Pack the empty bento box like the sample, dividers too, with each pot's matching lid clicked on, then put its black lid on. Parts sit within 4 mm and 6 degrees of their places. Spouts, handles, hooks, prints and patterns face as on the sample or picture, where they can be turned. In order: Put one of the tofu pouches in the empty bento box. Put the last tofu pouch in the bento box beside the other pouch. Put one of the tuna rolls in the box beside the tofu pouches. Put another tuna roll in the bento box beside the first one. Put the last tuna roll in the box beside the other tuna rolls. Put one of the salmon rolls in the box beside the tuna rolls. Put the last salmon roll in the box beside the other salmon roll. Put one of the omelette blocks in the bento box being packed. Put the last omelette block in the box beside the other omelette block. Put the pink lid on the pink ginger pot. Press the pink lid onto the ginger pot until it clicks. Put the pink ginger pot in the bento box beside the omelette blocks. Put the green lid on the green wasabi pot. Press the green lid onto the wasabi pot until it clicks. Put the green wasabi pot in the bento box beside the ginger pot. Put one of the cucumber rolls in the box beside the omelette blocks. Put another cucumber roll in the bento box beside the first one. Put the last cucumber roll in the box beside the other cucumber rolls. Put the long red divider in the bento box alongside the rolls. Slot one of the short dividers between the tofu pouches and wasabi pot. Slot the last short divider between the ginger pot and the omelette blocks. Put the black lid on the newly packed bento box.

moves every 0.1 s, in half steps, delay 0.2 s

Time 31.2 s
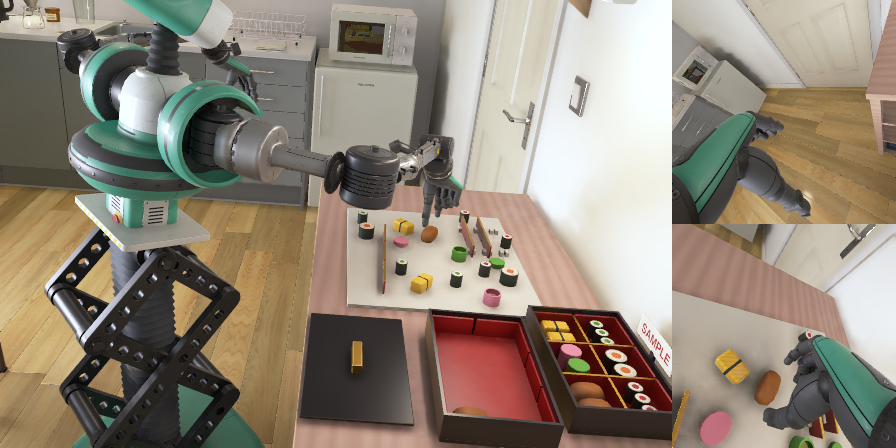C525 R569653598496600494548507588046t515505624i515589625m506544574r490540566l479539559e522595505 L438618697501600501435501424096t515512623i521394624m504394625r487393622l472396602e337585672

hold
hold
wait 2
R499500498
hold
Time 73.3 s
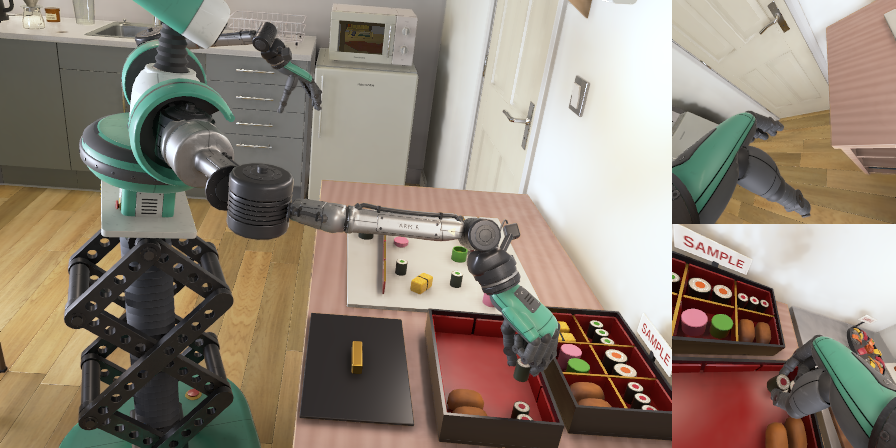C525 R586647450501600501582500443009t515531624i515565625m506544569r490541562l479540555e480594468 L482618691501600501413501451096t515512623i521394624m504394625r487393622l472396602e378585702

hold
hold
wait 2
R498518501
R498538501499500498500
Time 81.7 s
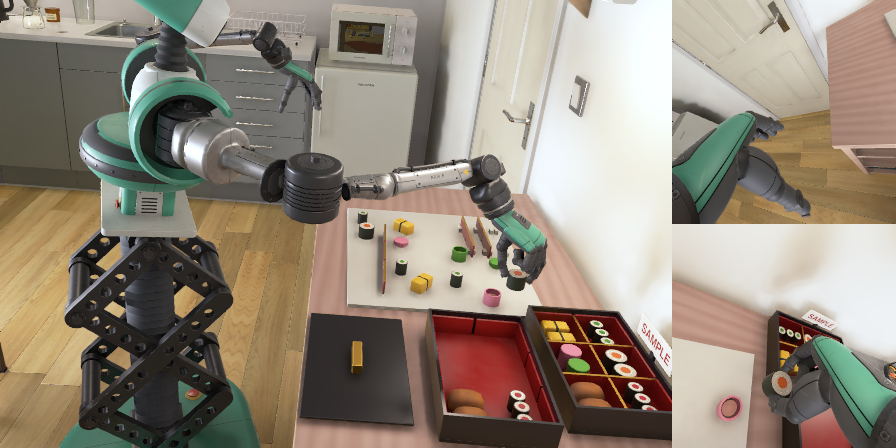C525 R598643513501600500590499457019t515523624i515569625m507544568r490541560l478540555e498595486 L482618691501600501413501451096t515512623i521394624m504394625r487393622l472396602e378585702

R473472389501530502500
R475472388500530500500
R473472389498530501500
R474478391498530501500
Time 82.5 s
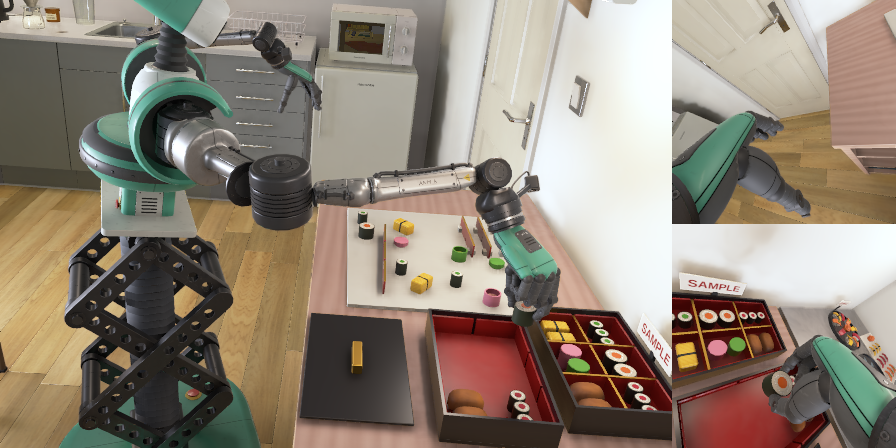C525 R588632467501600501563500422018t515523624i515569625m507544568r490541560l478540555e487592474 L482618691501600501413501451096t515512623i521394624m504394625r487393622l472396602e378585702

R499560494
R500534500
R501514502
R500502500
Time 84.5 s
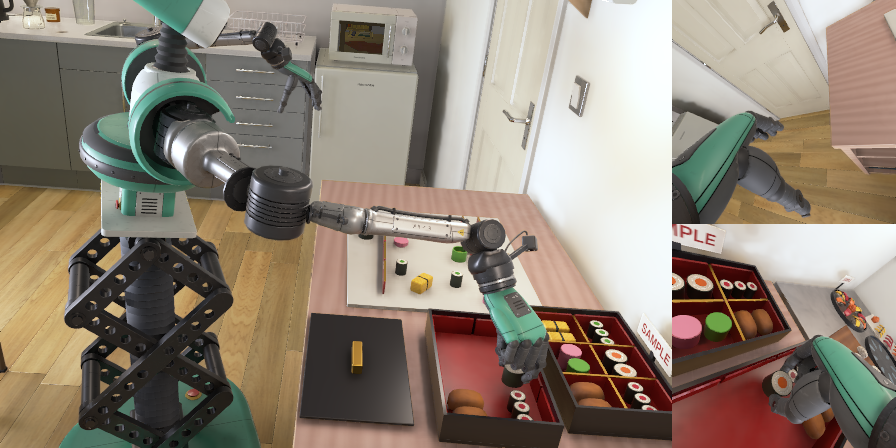C525 R586657459501600501557500418018t515523624i515569625m507544568r490541560l478540555e486596474 L482618691501600501413501451096t515512623i521394624m504394625r487393622l472396602e378585702

R498502501
hold
hold
Rt500503500i500497500
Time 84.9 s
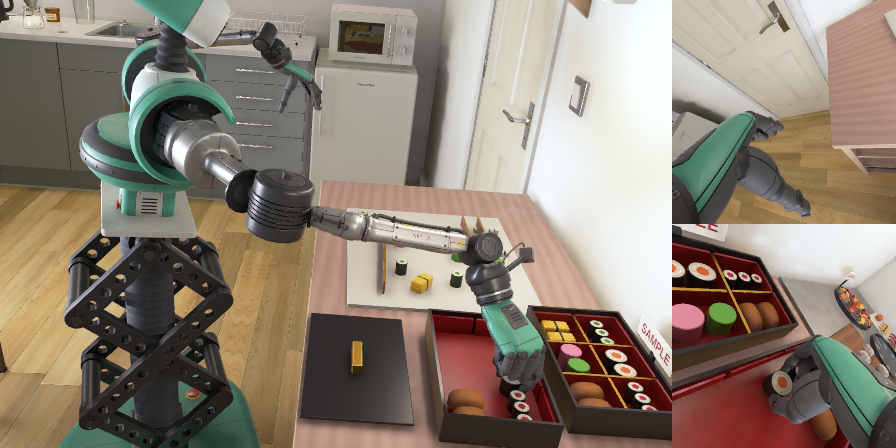C525 R586661459501600501557500418018t515523624i515569625m507544568r490541560l478540555e487598474 L482618691501600501413501451096t515512623i521394624m504394625r487393622l472396602e378585702

Rt500501500i500499500
Rt500499500i500501500
Rt500499500i500501500
Rt500498500i500502500
Rt500497500i500503500
Rt500497500i500503500
Ri500503500m500500502r500500502l500500501
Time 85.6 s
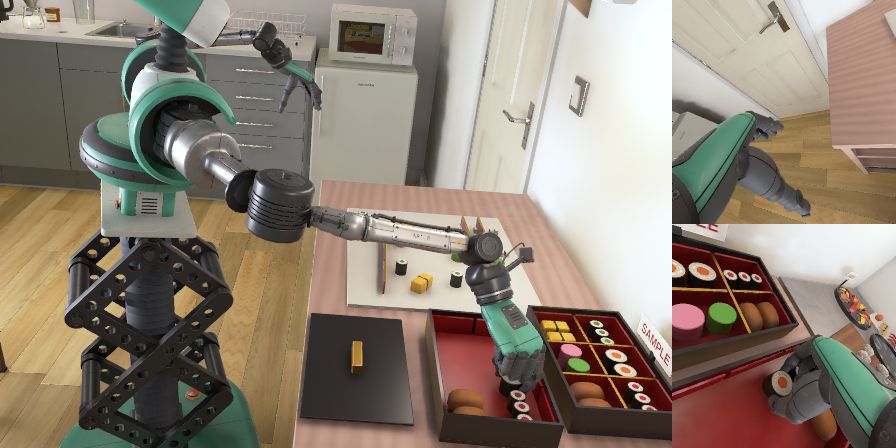C525 R586661459501600501557500418021t515522624i515571626m507544568r490541560l478540555e487598474 L482618691501600501413501451096t515512623i521394624m504394625r487393622l472396602e378585702

Rm500500504l500499502
Rm500500504r500500503l501499503
R500496500i500501500m500500503l501499503
R500484500r500500502
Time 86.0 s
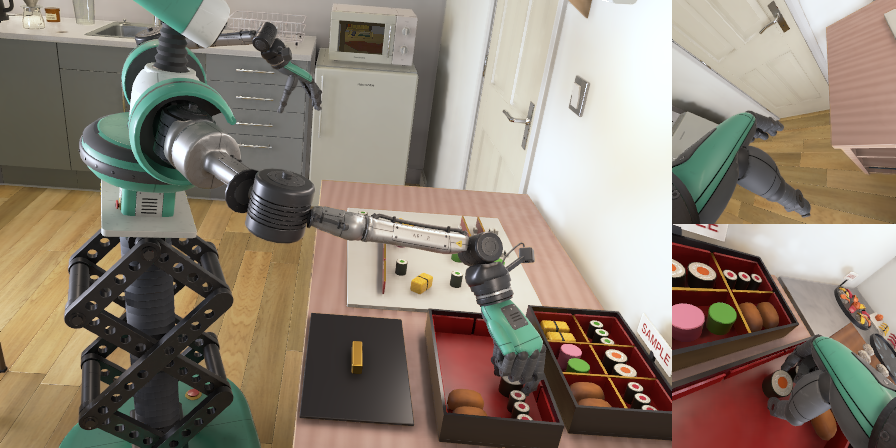C525 R586661459501600501557500418025t515519624i515575626m507543571r490541562l478540557e487598474 L482618691501600501413501451096t515512623i521394624m504394625r487393622l472396602e378585702

R499466503m500500501r500500502
R491448519500494500500l500500501
R483442543500486500500
R471460571500476500500
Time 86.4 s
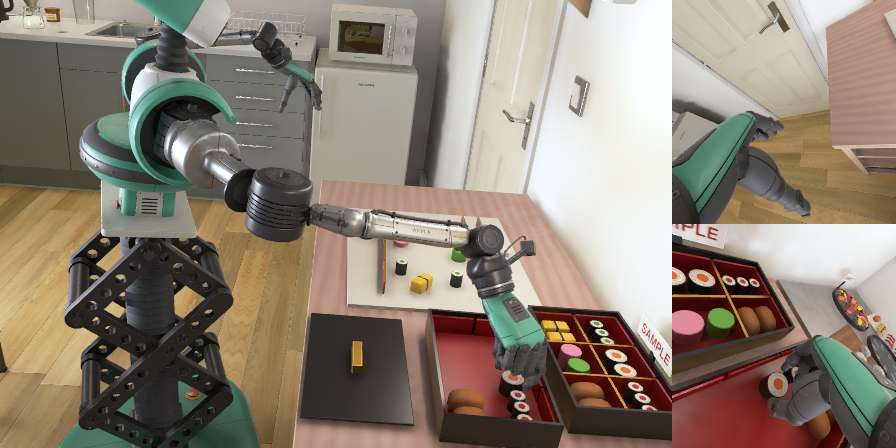C525 R586656460501600501557500418026t515519624i515575626m507543573r490541565l479539559e486597474 L482618691501600501413501451096t515512623i521394624m504394625r487393622l472396602e378585702

R463486592500470500500
R459500603500466500500m500500501
R458502605501466502500
R458504605501466502500
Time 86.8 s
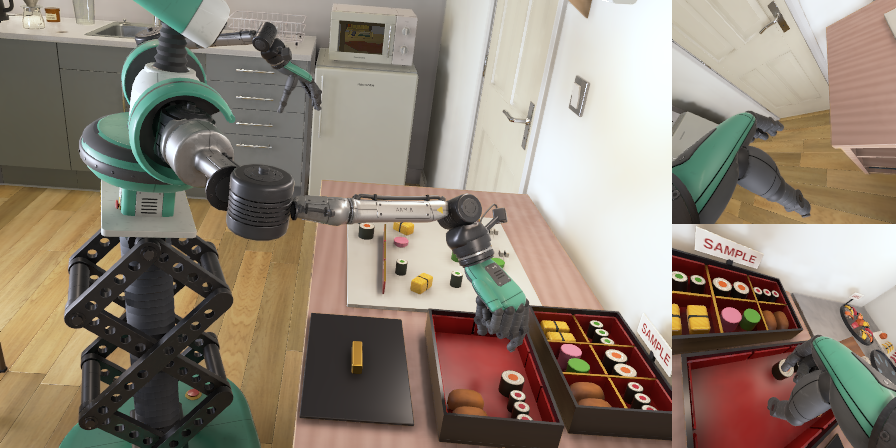C525 R580650475502600501571499430026t515519624i515575626m507543574r490541566l478539560e480594468 L482618691501600501413501451096t515512623i521394624m504394625r487393622l472396602e378585702

R458504605501466502500
R457504603503466501500
R459504603503466501500
R459504603501464502500
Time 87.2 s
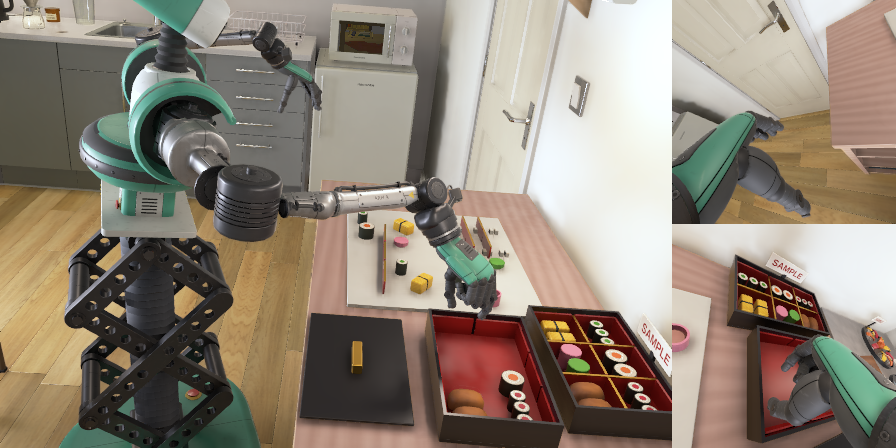C525 R571650497501600500586499449026t515519624i515575626m507543574r490541566l478539560e475593465 L482618691501600501413501451096t515512623i521394624m504394625r487393622l472396602e378585702

R460502604501464502500
R460502604500466500500e514498507
R459504603500466500500
R459502603500466500500
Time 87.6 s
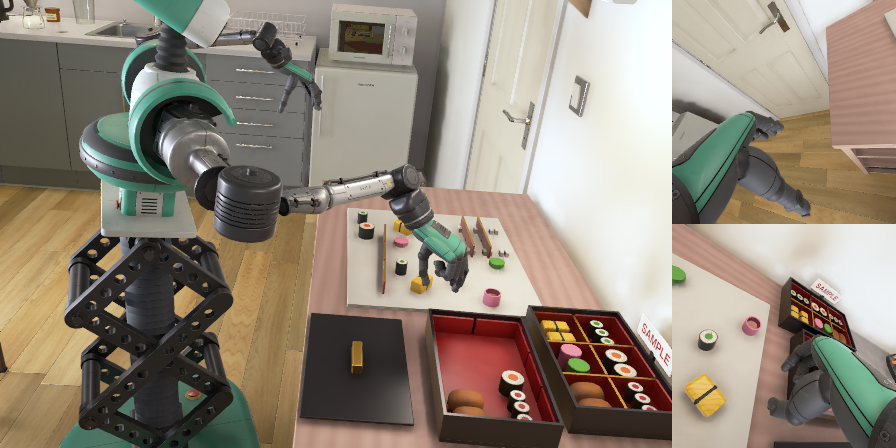C525 R562651519501600501596500472026t515519624i515575626m507543574r490541566l478539560e475594465 L482618691501600501413501451096t515512623i521394624m504394625r487393622l472396602e378585702

R457504603501466502500
R459502603501466502500
R461502602501466502500
R459502603500466500500
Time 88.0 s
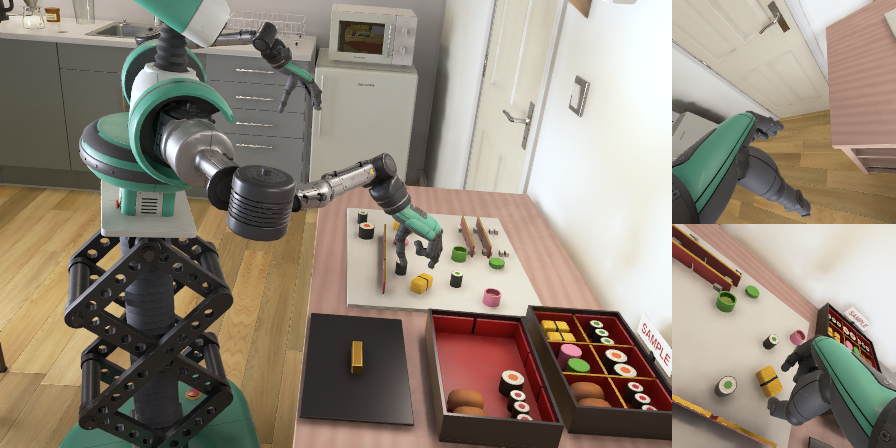C525 R553652540501600500600499497026t515519624i515575626m507543574r490541566l478539560e480595469 L482618691501600501413501451096t515512623i521394624m504394625r487393622l472396602e378585702

R458502601502466499500e538508535
R458502601502466499500e540506539
R459502603500466500500e545504545
R459502603500466500500
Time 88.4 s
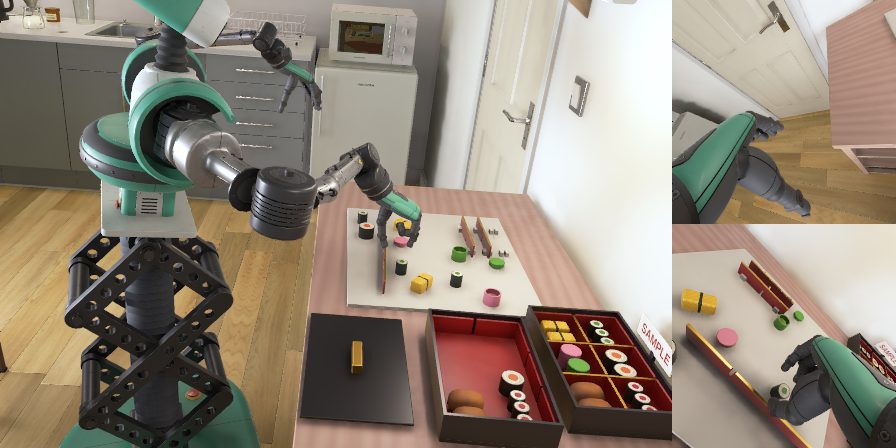C525 R544652562501600500598499521026t515519624i515575626m507543574r490541566l478539560e488597475 L482618691501600501413501451096t515512623i521394624m504394625r487393622l472396602e378585702

R461502602501468502500
R462502595501468502500
R467500586502472499500
R475500565502478499500
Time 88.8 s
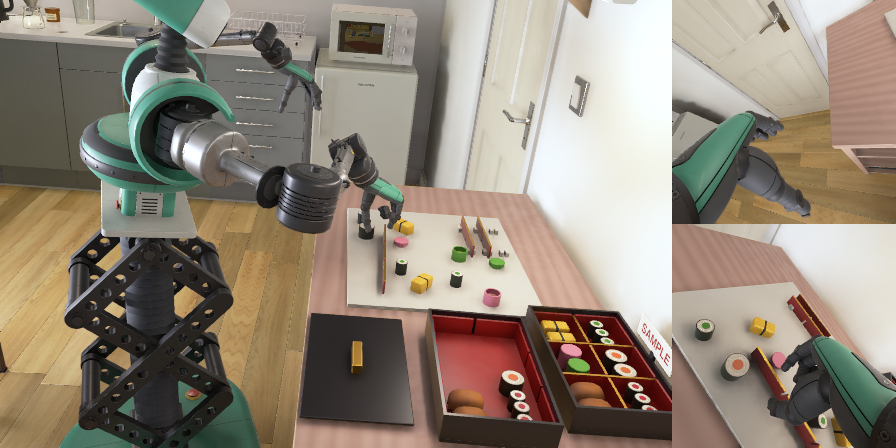C525 R536653583500600500590500544026t515519624i515575626m507543574r490541566l478539560e497599486 L482618691501600501413501451096t515512623i521394624m504394625r487393622l472396602e378585702

R482500541502486499500
R491500519
R498500505500498500500
hold
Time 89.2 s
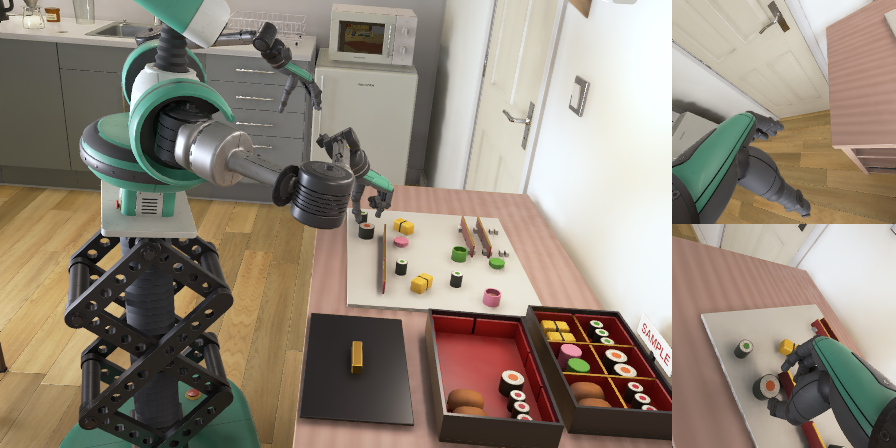C525 R531653595501600500582499557026t515519624i515575626m507543574r490541566l478539560e503601495 L482618691501600501413501451096t515512623i521394624m504394625r487393622l472396602e378585702

hold
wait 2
R499516498t500496500i500503500
R499534498
R500540500t500497500
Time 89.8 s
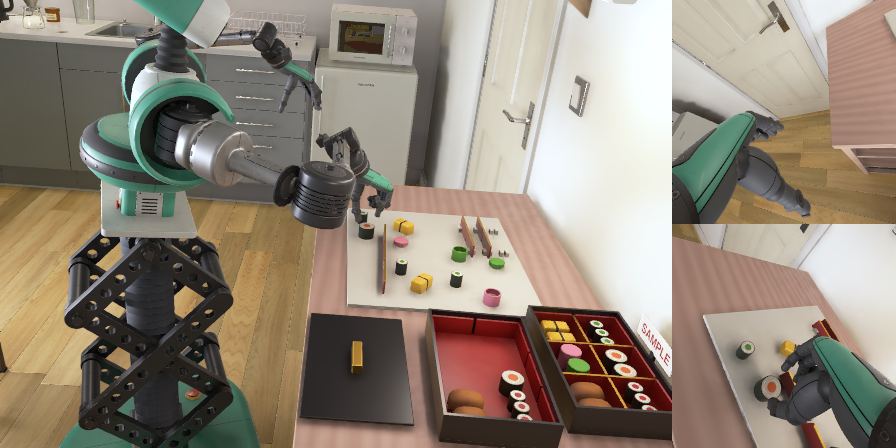C525 R531653595500600500582499557026t515519624i515575626m507543574r490541566l478539560e503601496 L482618691501600501413501451096t515512623i521394624m504394625r487393622l472396602e378585702

R500532500e499506503
R498518501
R500504500
hold
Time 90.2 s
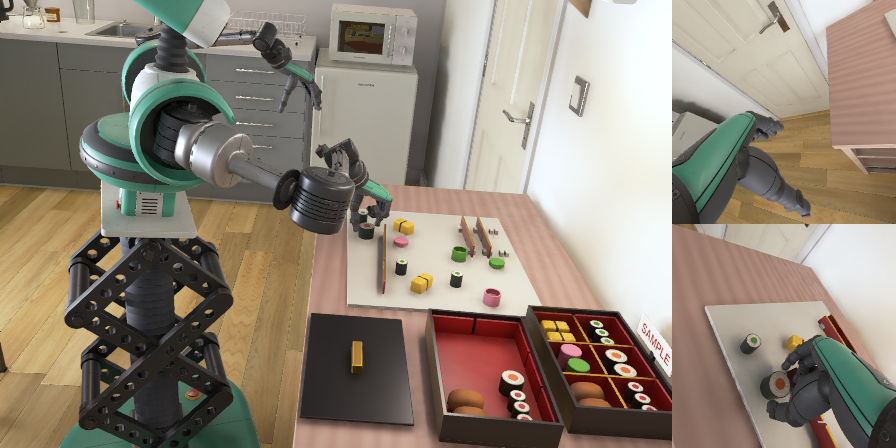C525 R531660595500600500582500557031t515515624i515578626m507543574r490541566l478539560e502604496 L482618691501600501413501451096t515512623i521394624m504394625r487393622l472396602e378585702

hold
Rt500503500i500497500
Rt500506500i500495500
Ri500495500
Rt500504500i500494500
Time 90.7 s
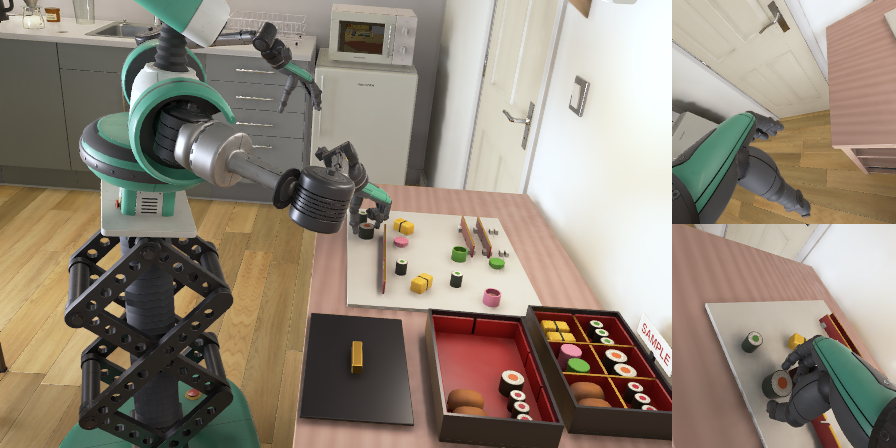C525 R531661595500600500582500557030t515516624i515578626m507543574r490541566l478539560e502603496 L482618691501600501413501451096t515512623i521394624m504394625r487393622l472396602e378585702

Rt500504500i500494500
Ri500494500
Rt500501500i500497499
Rt500504499i500495498m500500498r500500498l501500498
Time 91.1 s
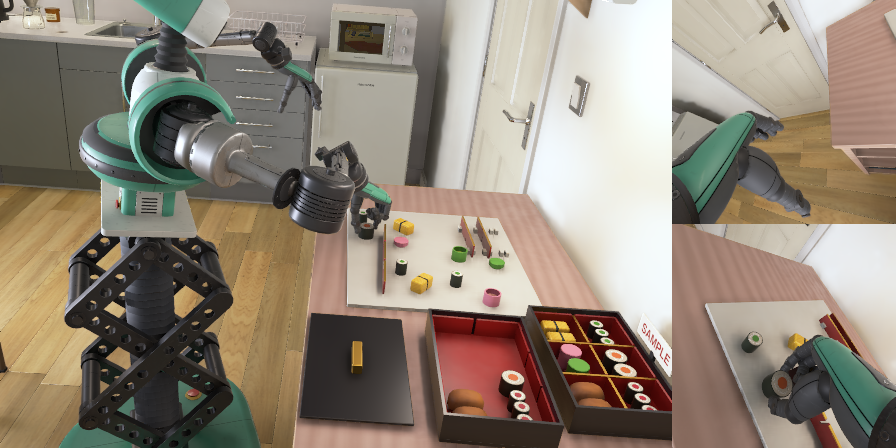C525 R531661595500600500582499557021t515521624i515571626m507543574r490541566l478539560e502603496 L482618691501600501413501451096t515512623i521394624m504394625r487393622l472396602e378585702

R500498500i500496499m500500497r500500497
R500484500t500506499i500495499m500500497l501500497
R501464497500502500500m500500497r500500497
R507442481500506500500
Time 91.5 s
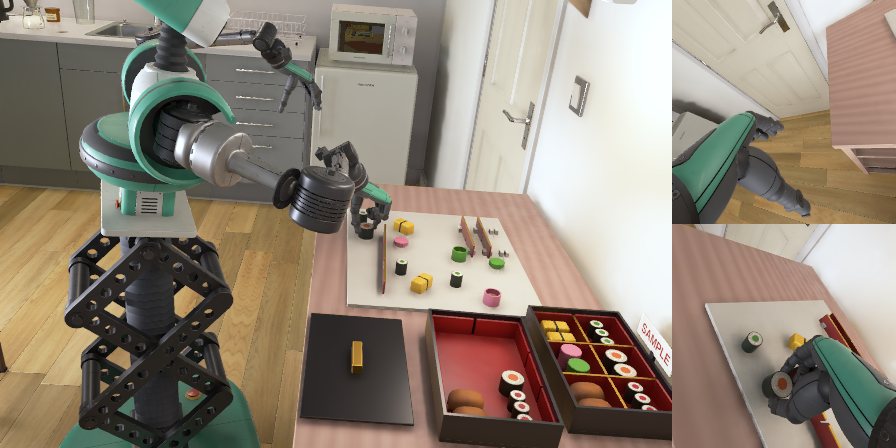C525 R531661595500600500582500557020t515521624i515569625m507544573r490541564l479539558e502603496 L482618691501600501413501451096t515512623i521394624m504394625r487393622l472396602e378585702

R516432459500512500500m500500497l500501499
R530448431500522500500
R538476410500528500500
R543492398500532500500e458482438
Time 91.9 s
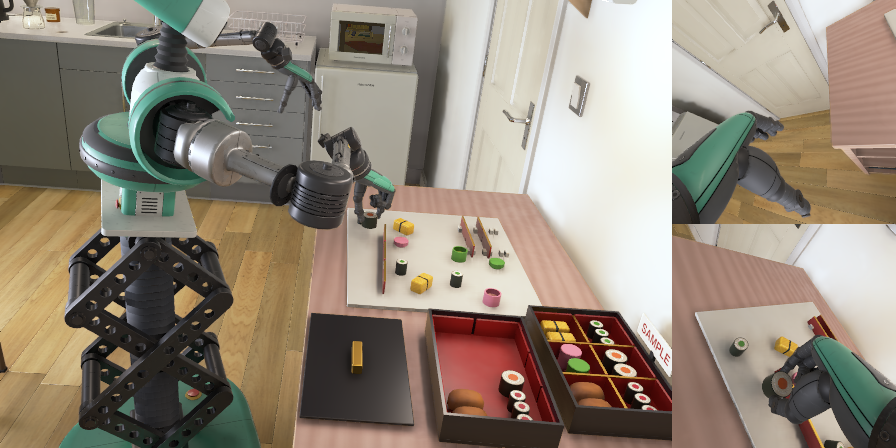C525 R532651591501600500585499553019t515522624i515569625m507544569r490541561l479539556e501599492 L482618691501600501413501451096t515512623i521394624m504394625r487393622l472396602e378585702

R544498396500532500500
R545498398500534500500
R545498398498534501500
R544498396498532501500
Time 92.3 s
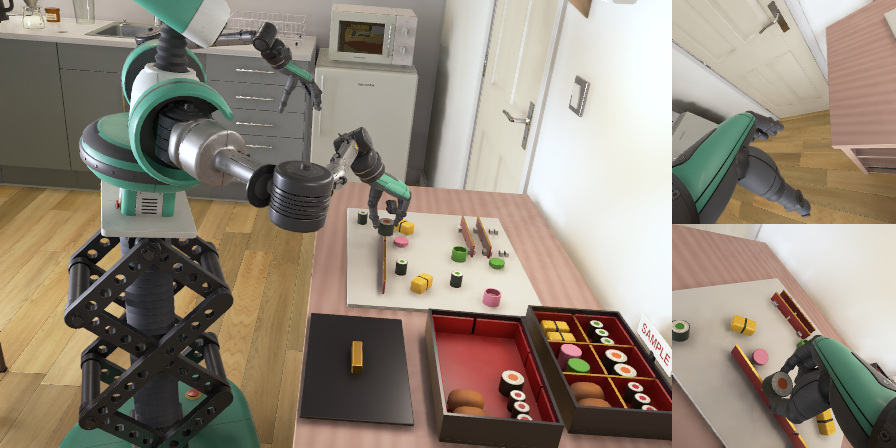C525 R541647571501600501594499533019t515522624i515569625m507544568r490541561l479540555e493596480 L482618691501600501413501451096t515512623i521394624m504394625r487393622l472396602e378585702

R544500396500532500500
R546500395500534500500
R545498398500534500500
R545498398498532501500
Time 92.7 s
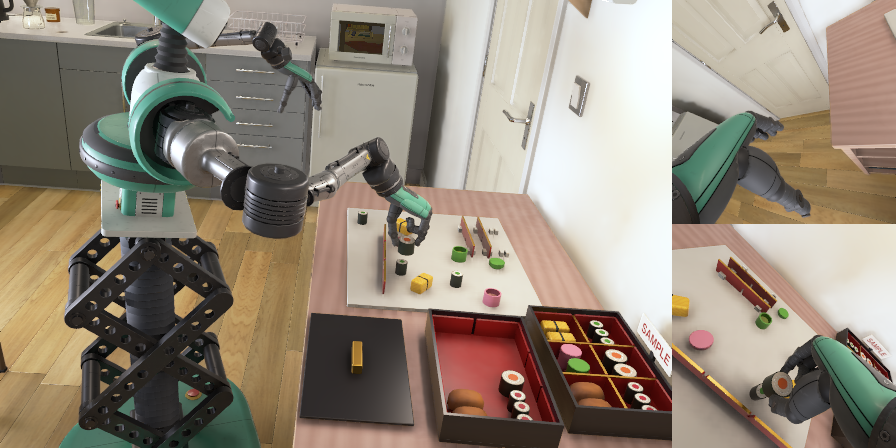C525 R551647550500600501600500510019t515522624i515569625m507544568r490541561l479540555e484595472 L482618691501600501413501451096t515512623i521394624m504394625r487393622l472396602e378585702

R545498398498532501500
R544498396499532498500
R544498396499534498500
R544498396498534501500
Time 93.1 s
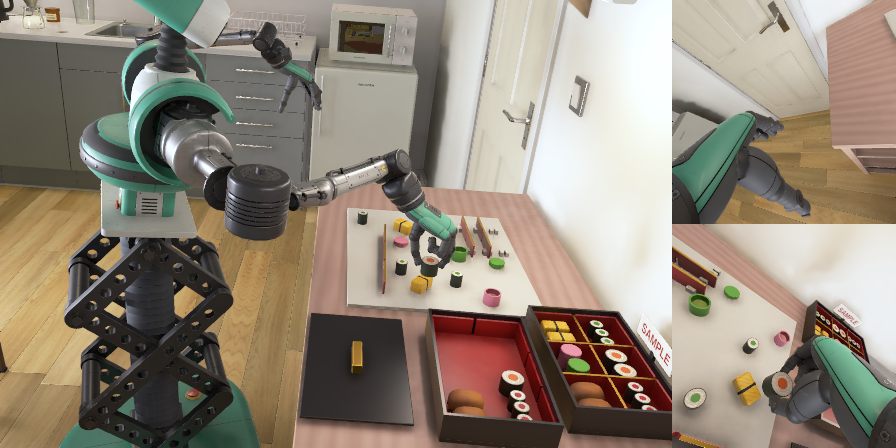C525 R561647528500600501599500486019t515523624i515569625m507544568r490541561l479540555e478594467 L482618691501600501413501451096t515512623i521394624m504394625r487393622l472396602e378585702

R545498398498532501500
R545498398499532498500
R543498398499534498500e509496505
R543498398499534498500e515494509
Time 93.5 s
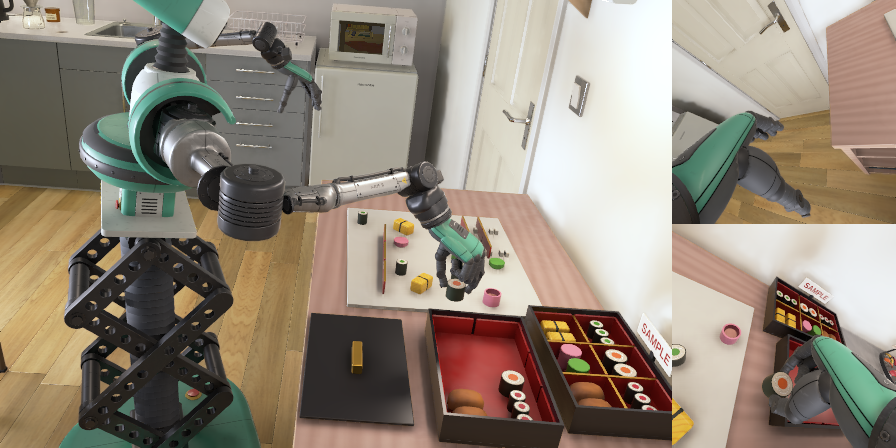C525 R570647506500600501593500463019t515523624i515569625m507544568r490541561l479540555e477593466 L482618691501600501413501451096t515512623i521394624m504394625r487393622l472396602e378585702

R544498400499532498500
R543500403498530501500
R539498414498528501500
R529498434499522498500
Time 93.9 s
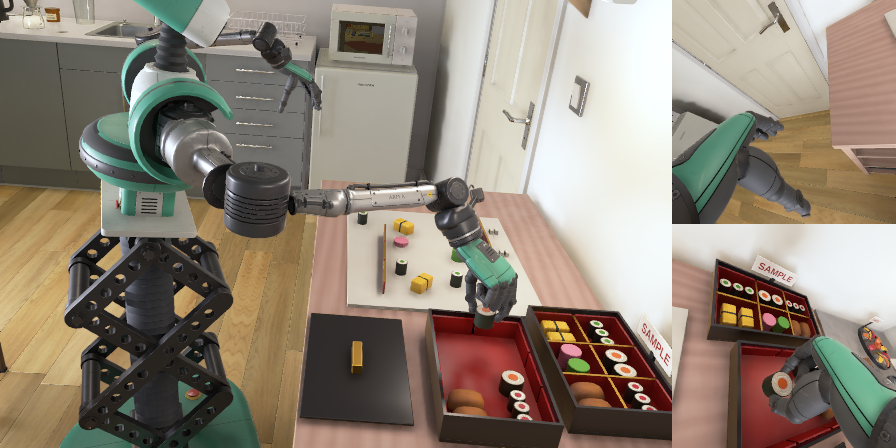C525 R580647484501600501581500441019t515523624i515569625m507544568r490541561l479540555e479593468 L482618691501600501413501451096t515512623i521394624m504394625r487393622l472396602e378585702

R518498459499514498500
R509498481
hold
hold
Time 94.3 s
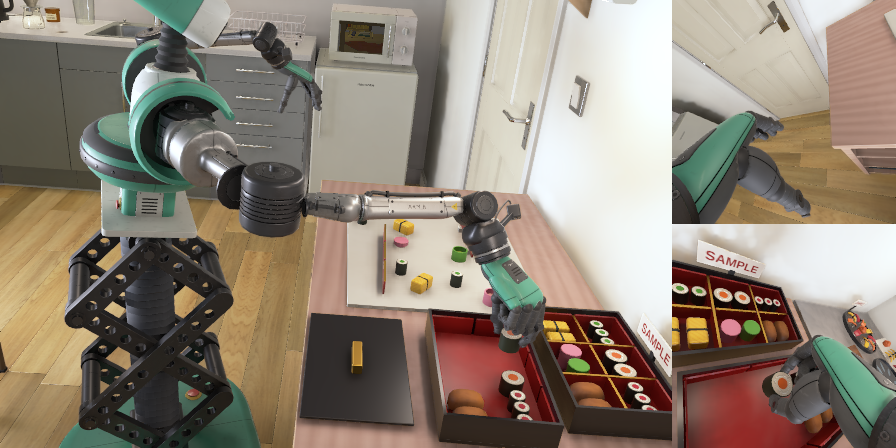C525 R586647470500600501571501429019t515523624i515569625m507544568r490541561l479540555e484594471 L482618691501600501413501451096t515512623i521394624m504394625r487393622l472396602e378585702

hold
R500518500500500500500
R500538500503500501500
R500554500
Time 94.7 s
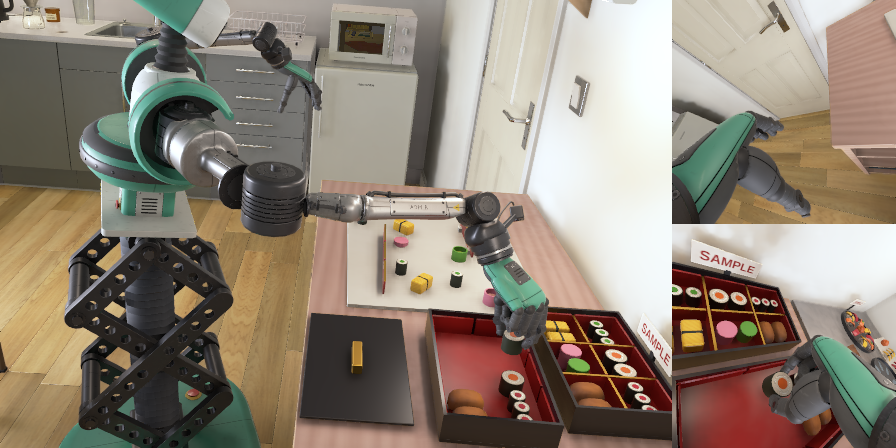C525 R587647469501600501570500429019t515523624i515569625m507544568r490541561l479540555e484594472 L482618691501600501413501451096t515512623i521394624m504394625r487393622l472396602e378585702

R502558499
R500548500
R500530500
R498512501
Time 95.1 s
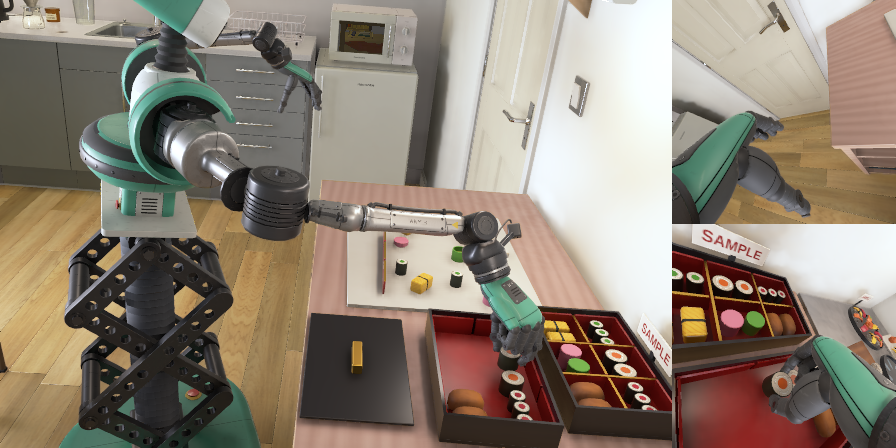C525 R587657469500600502570501429019t515523624i515569625m507544568r490541561l479540555e485596473 L482618691501600501413501451096t515512623i521394624m504394625r487393622l472396602e378585702

hold
hold
R500500500
hold
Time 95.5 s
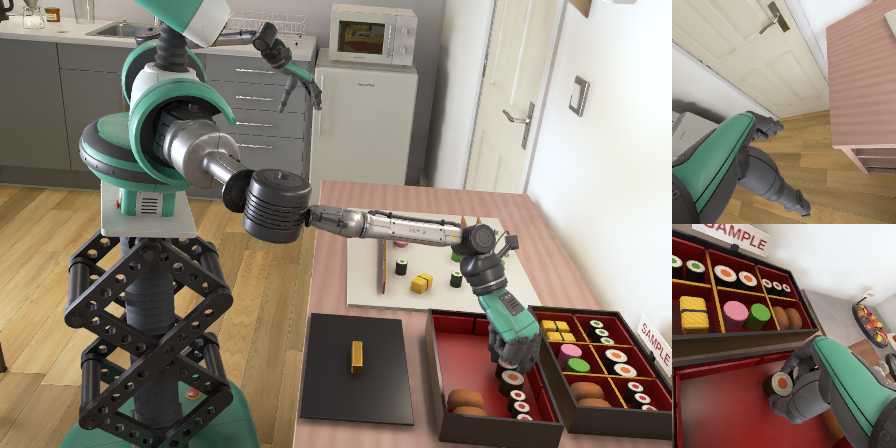C525 R587661469500600502570501429018t515523624i515569625m507544568r490541561l479540555e486597473 L482618691501600501413501451096t515512623i521394624m504394625r487393622l472396602e378585702

hold
R500500500t500502500i501498500
Rt500499500i500500501
Ri500501500
Rt500498500i500502500
Rt500498500i500502499
Rt500497500i500503500
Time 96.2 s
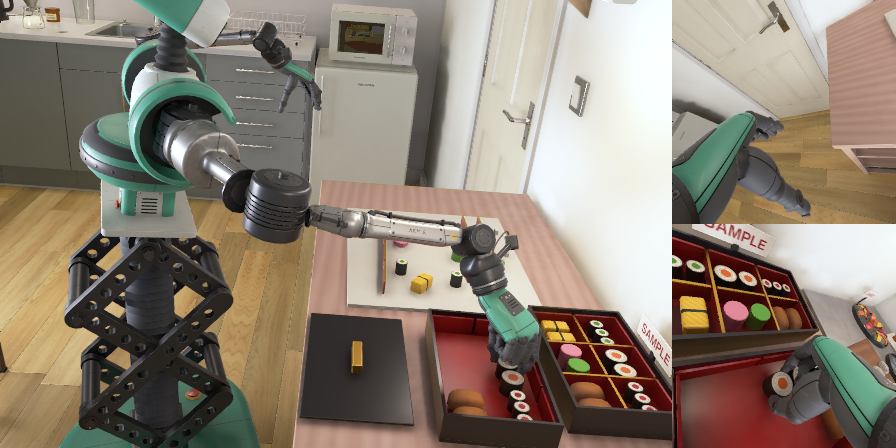C525 R587661469500600502570501429020t515522624i515570626m507544568r490541561l479540555e486597473 L482618691501600501413501451096t515512623i521394624m504394625r487393622l472396602e378585702

Ri500504500m500500501r500500501l500500501
Rm500500504r500500502l500500502
Ri500502500m500500505l500499502
Rr500500502l501499502
R500490500m499500502r500500502l500500502
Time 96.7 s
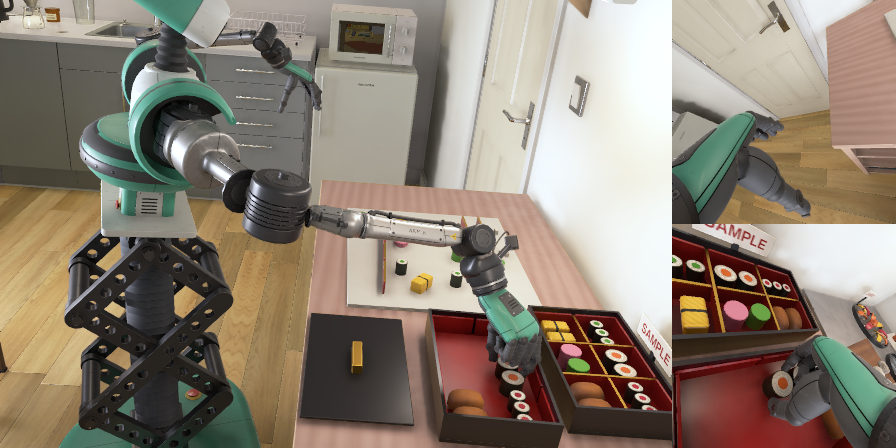C525 R587661469500600502570501429026t514518624i515575625m507543571r490541563l478540557e486597473 L482618691501600501413501451096t515512623i521394624m504394625r487393622l472396602e378585702

R500474500r500500502l500500502
R497454508500494500500m500500501r500500502
R490436522501484502500
R484442536501474502500
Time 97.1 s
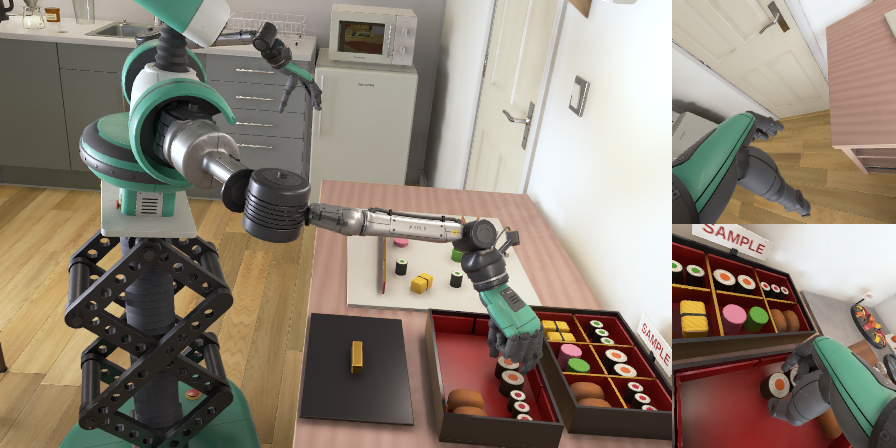C525 R587657469500600502571501429026t514518624i515575625m506543573r490541565l478539559e485597473 L482618691501600501413501451096t515512623i521394624m504394625r487393622l472396602e378585702

R480466547503466501500
R478488552503462501500
R477500555502462504500
R479504556502462504500
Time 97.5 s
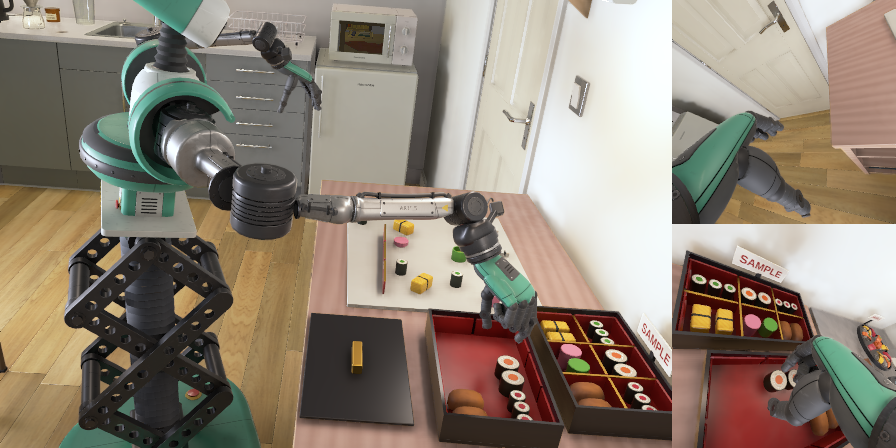C525 R583648477499600502583502445026t514518624i515575625m507543574r490541566l478539560e481594469 L482618691501600501413501451096t515512623i521394624m504394625r487393622l472396602e378585702

R478504557502462504500
R477504555501460502500
R477504555501460502500
R477504555502462504500
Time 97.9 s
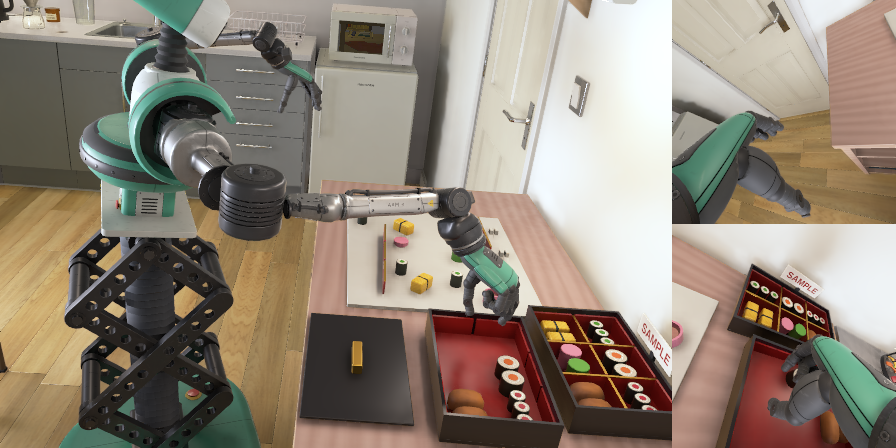C525 R578649489496600502595504470026t514518624i515575625m507543574r490541566l478539560e477593466 L482618691501600501413501451096t515512623i521394624m504394625r487393622l472396602e378585702

R477504555502462504500
R477506555501460502500
R479504554501460502500
R479504554502462504500
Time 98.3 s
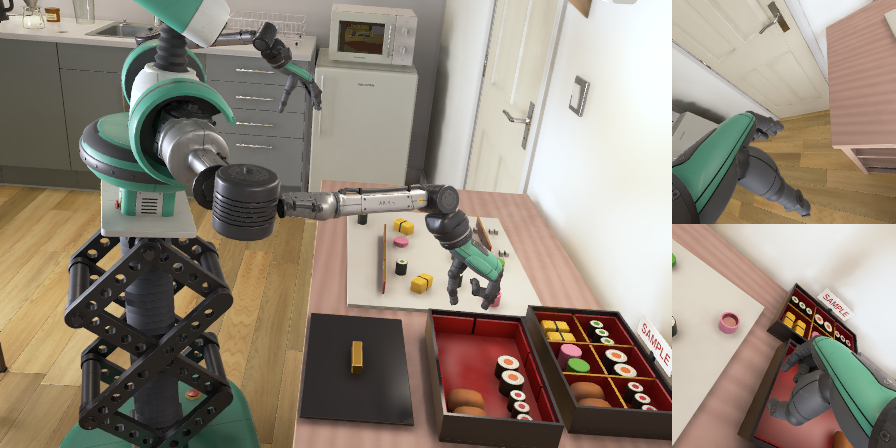C525 R574650501495600501600505498026t514518624i515575625m507543574r490541566l478539560e475593465 L482618691501600501413501451096t515512623i521394624m504394625r487393622l472396602e378585702

R478504557500462504500
R478504557499462503500
R478504557499460503500
R477504555501460502500
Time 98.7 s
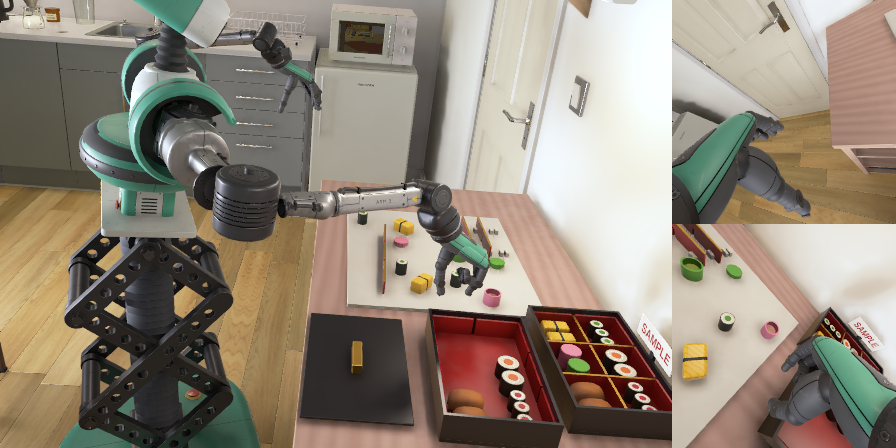C525 R569651512493600498596508526026t514518624i515575625m507543574r490541566l478539560e475593465 L482618691501600501413501451096t515512623i521394624m504394625r487393622l472396602e378585702

R477504555501462502500e514496507
R477504555499462503500
R478502557499462503500
R477506555499462503500
